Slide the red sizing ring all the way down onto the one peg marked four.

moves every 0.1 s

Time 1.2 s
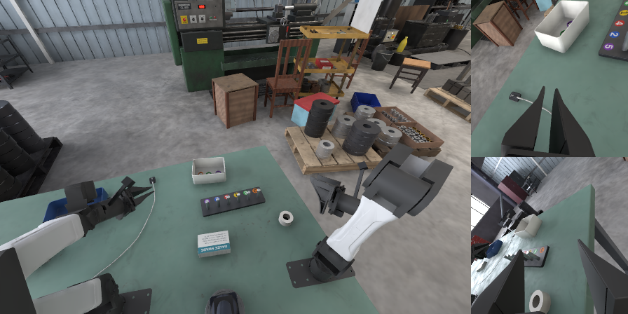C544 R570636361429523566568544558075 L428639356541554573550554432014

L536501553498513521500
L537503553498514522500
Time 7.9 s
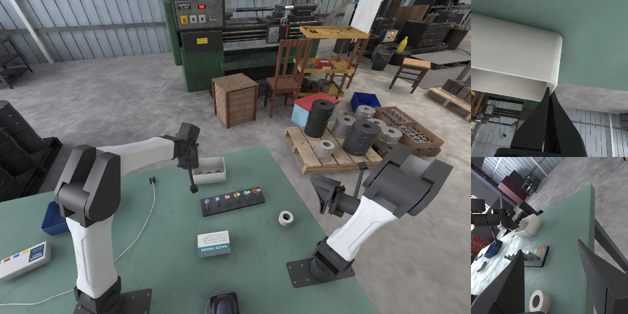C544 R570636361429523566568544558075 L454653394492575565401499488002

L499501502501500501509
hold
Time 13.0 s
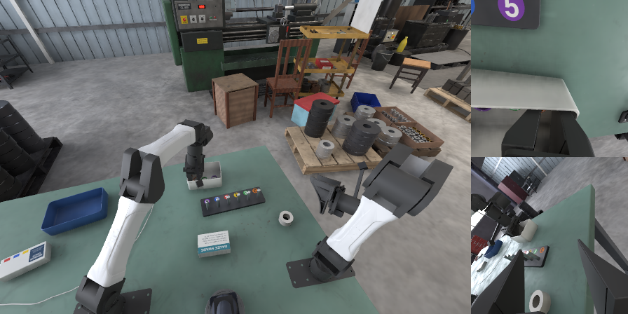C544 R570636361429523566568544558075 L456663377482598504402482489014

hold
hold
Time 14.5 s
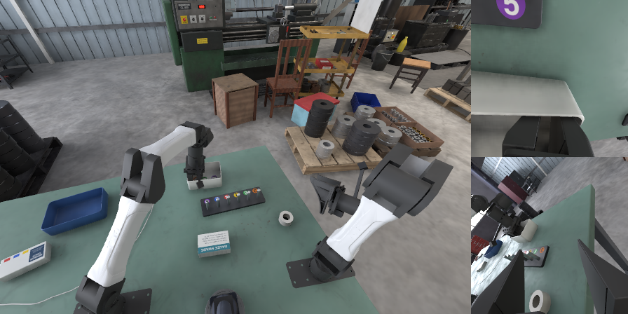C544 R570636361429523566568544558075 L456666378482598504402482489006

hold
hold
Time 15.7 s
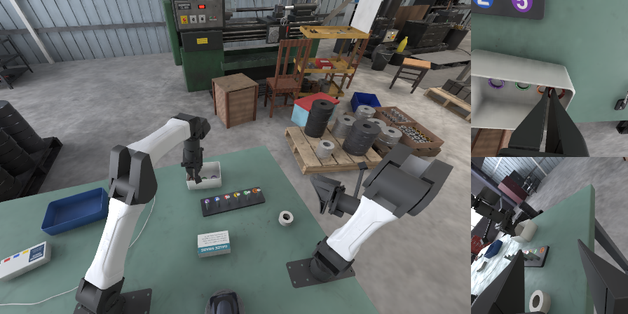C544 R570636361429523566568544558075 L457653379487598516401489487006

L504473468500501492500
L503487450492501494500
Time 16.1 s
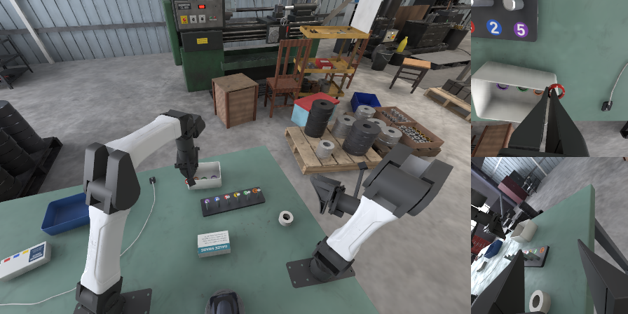C544 R570636361429523566568544558075 L457647367492599512401493489006

L504532456493499495500
L507542471
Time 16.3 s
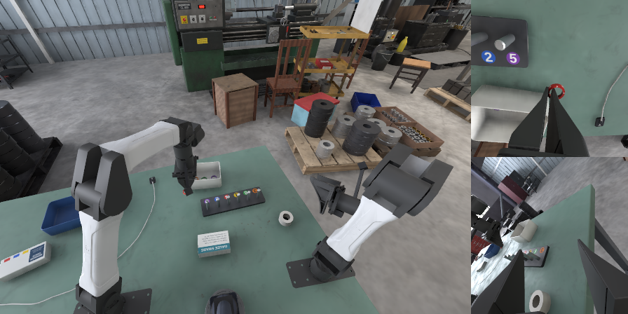C544 R570636361429523566568544558075 L456651357492600505401493490006

L509542486502499494500
L510535497
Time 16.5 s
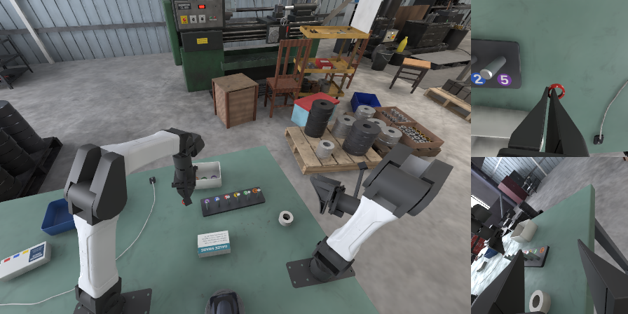C544 R570636361429523566568544558075 L456658352493600501401493490006

L510522505506499494500
L509511508
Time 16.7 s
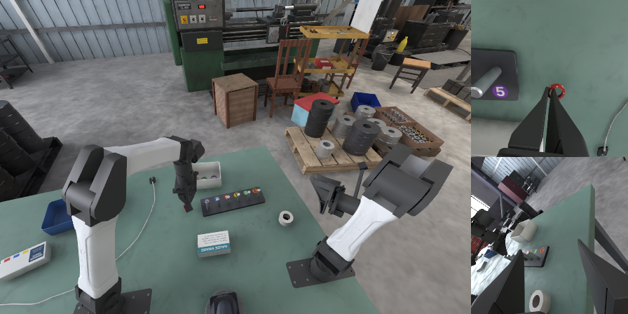C544 R570636361429523566568544558075 L456662351494600502401494490006

hold
hold
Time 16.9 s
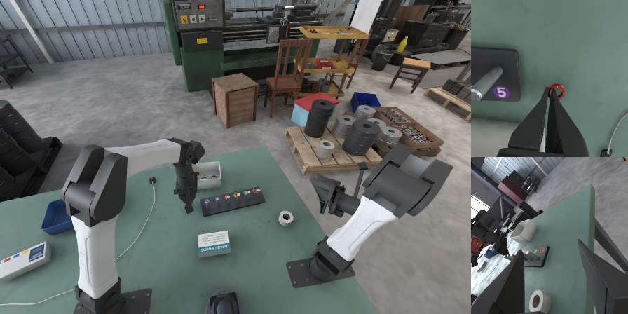C544 R570636361429523566568544558075 L457663352496600505401496490006

hold
hold
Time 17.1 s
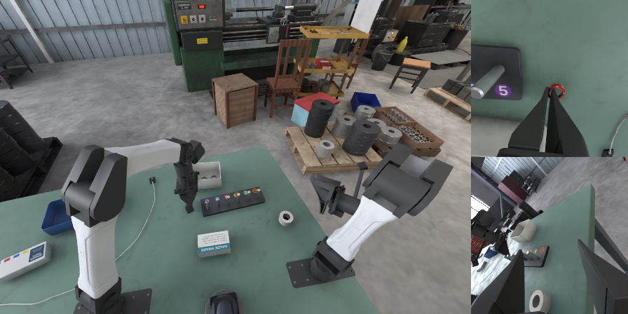C544 R570636361429523566568544558075 L457663353497600506401497490006

L502500501
L501502501500499499500
L501505501500500499500
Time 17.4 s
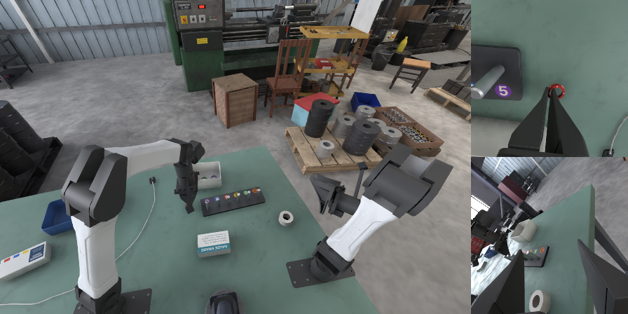C544 R570636361429523566568544558075 L457664353497600506401497490006

L501507501500500500500
L502508500
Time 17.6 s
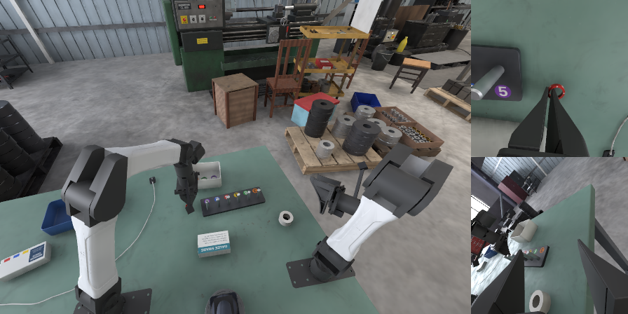C544 R570636361429523566568544558075 L457665353496600505401497490005

L501507500
L501505501
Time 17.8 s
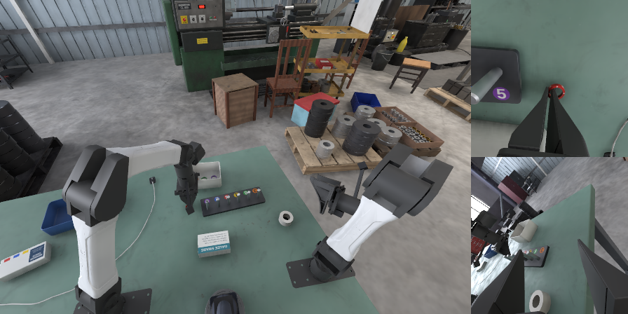C544 R570636361429523566568544558075 L457665352496600505401497490005

L501504501500500499509
hold
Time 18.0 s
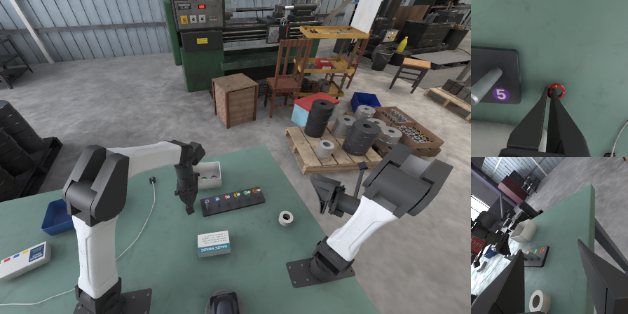C544 R570636361429523566568544558075 L457666352496600505401497490015

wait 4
L501499500
L501496500501501500500
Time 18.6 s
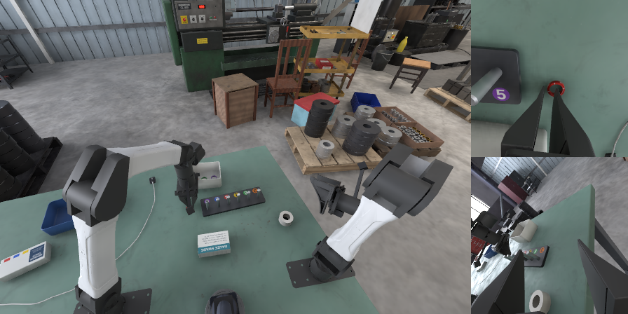C544 R570636361429523566568544558075 L457666353497600505401497490014

L500493500505502500500
L499490501510503500500
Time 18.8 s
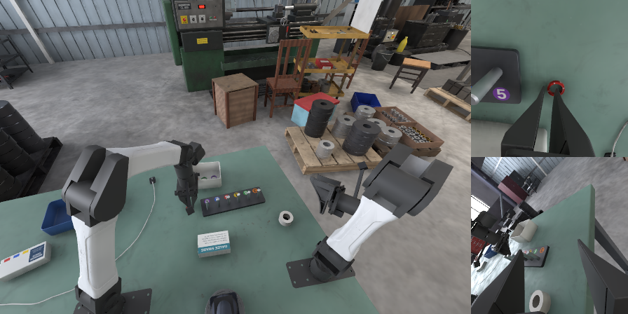C544 R570636361429523566568544558075 L457665352497600507400497491014

L497490501516505500500
L496492504522507500524
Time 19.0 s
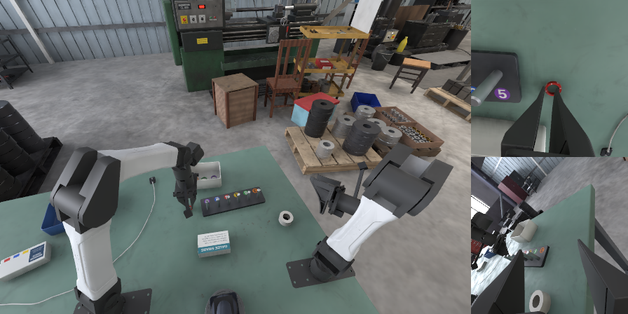C544 R570636361429523566568544558075 L457663350497599512400498492014

L497495507527508500500
L498495510530509500500
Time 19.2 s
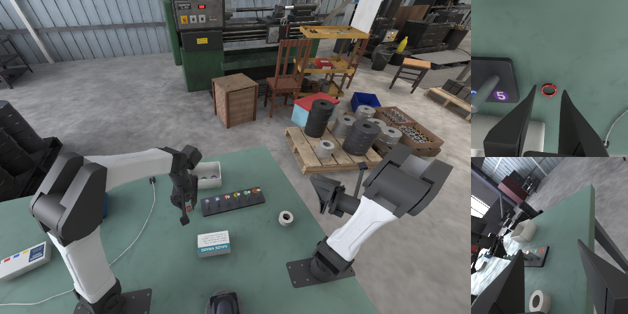C544 R570636361429523566568544558075 L455663349497598522400498496038

L500495514532509499500
L500493517533509499500
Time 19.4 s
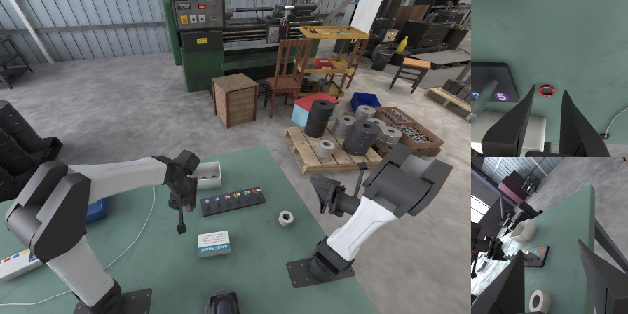C544 R570636361429523566568544558075 L455663348499594534400498500038

L501492518533508499500
L502492518533508499500
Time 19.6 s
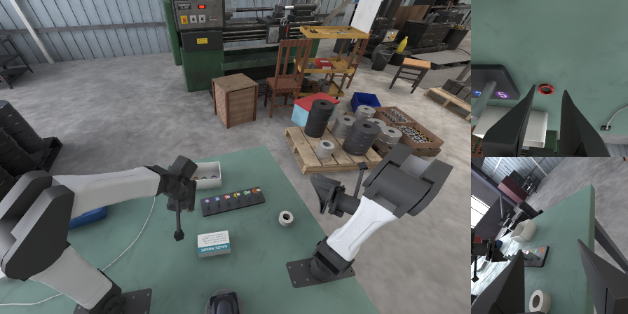C544 R570636361429523566568544558075 L454663348500589546400498504038

L503493518529507499500
L504494518524505499500
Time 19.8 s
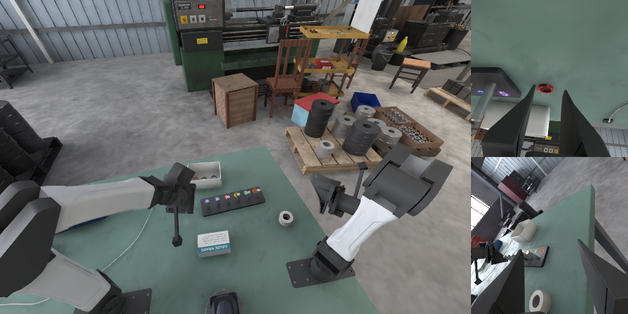C544 R570636361429523566568544558075 L454663348502583556400498507038

L504493518518503499500
hold
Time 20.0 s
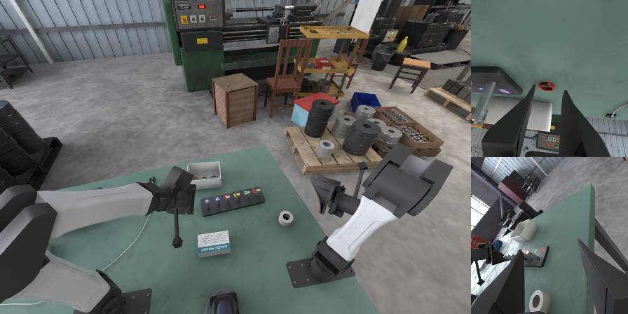C544 R570636361429523566568544558075 L454663350504579562400498509038

hold
hold
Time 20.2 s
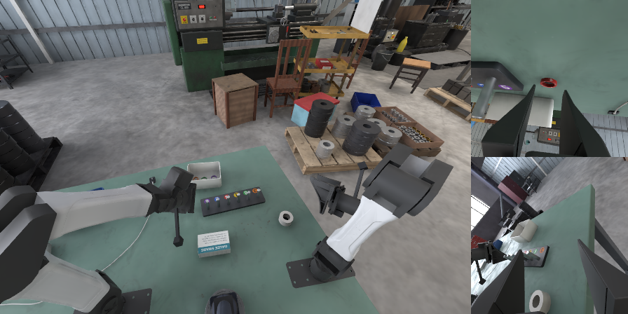C544 R570636361429523566568544558075 L455662351504576564400498509038

hold
hold
L500499504
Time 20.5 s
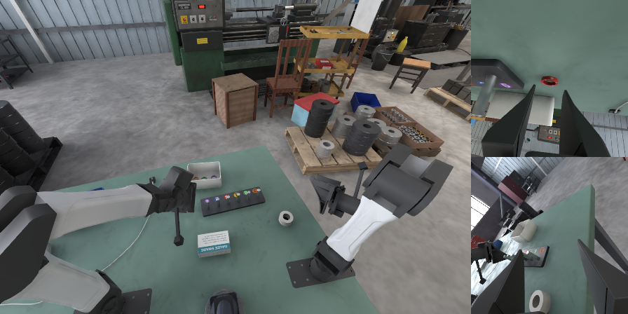C544 R570636361429523566568544558075 L455662352504576565400498509038

L501502505
L501505507
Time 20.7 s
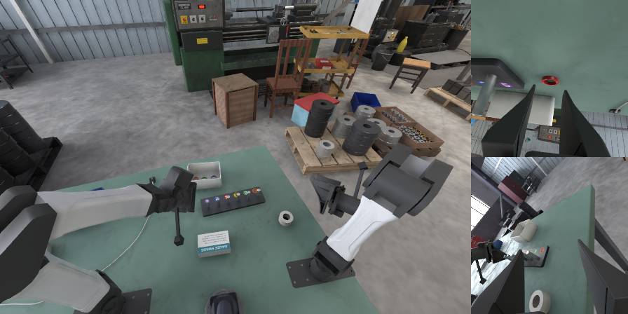C544 R570636361429523566568544558075 L455662352504576565400498509038

L501508508502500500500
L501507507
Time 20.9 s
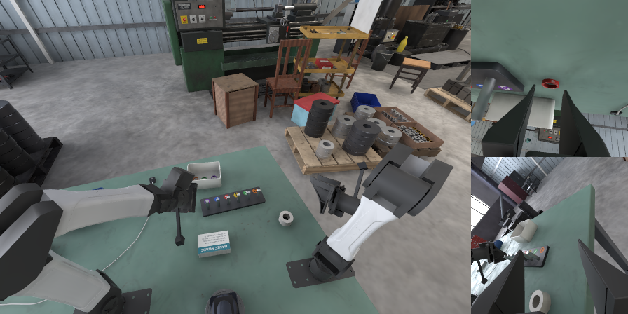C544 R570636361429523566568544558075 L455664353504576565400498508038

L502505506
L502502505
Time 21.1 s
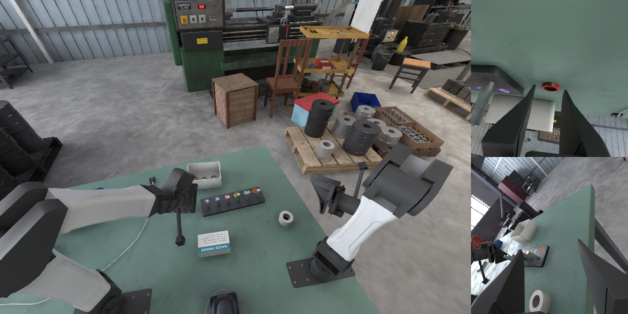C544 R570636361429523566568544558075 L455665353504576565400498508038

hold
hold
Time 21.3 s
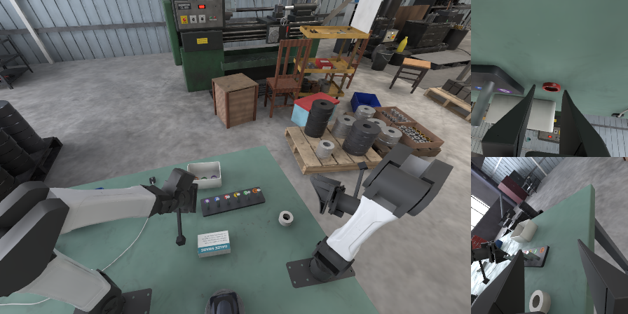C544 R570636361429523566568544558075 L456665353504575566400499508038

hold
hold
L499500502501501500482
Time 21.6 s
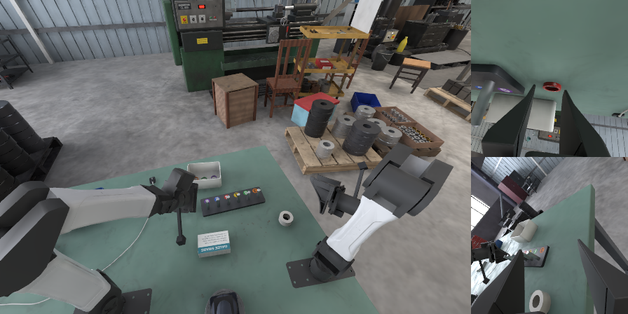C544 R570636361429523566568544558075 L456665353505575566400499508038

hold
hold
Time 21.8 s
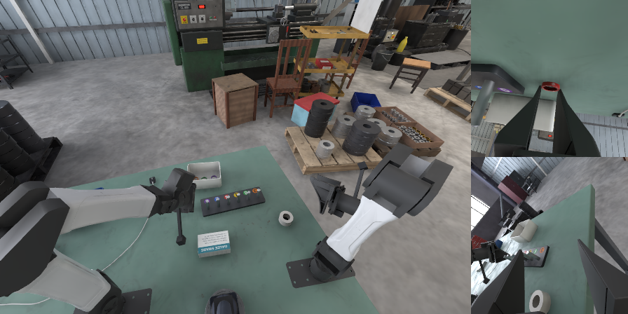C544 R570636361429523566568544558075 L455665354505575566400499508023

hold
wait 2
L501495500500500500500
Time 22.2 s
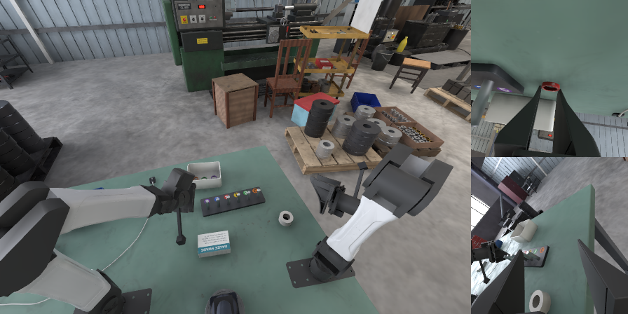C544 R570636361429523566568544558075 L455665354505575566400499508023

L503489499
L510475500500498500500
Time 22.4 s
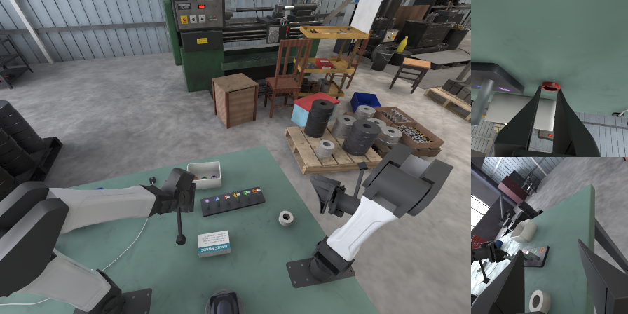C544 R570636361429523566568544558075 L456664354505574567400499509023

L517464500500496500500
L525457499499493500500
